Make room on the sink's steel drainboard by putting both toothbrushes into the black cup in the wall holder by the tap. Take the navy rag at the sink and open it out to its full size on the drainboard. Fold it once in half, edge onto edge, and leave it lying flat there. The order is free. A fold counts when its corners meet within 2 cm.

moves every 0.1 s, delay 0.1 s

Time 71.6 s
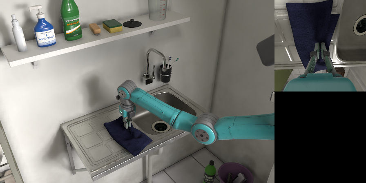C532 R480722524495599513585498553003

R479471484511500506500
R477472482511500505500
R475475481511499505500
R476480482510499505500
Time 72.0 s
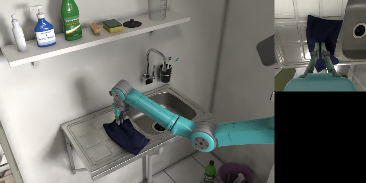C532 R470711517487595529585495553003

R480485485509500504500
R486489490506500503500
R492492493504500502500
hold
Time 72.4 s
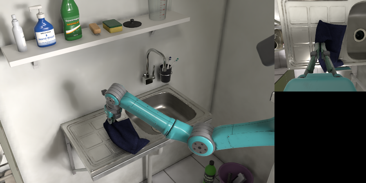C532 R462705511482590540585494553003

R500498498
hold
hold
hold
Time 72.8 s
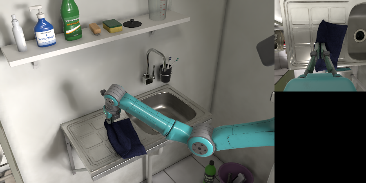C532 R461705511482590541585493553003

hold
hold
R503498501
hold
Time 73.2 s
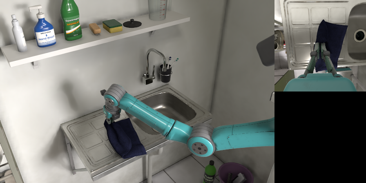C532 R461705511482590541585493553003

hold
hold
hold
hold
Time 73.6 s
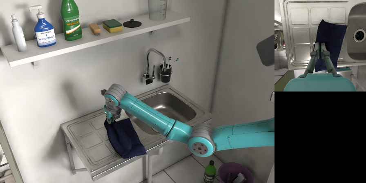C532 R461705511482590541585493553003

hold
hold
hold
hold
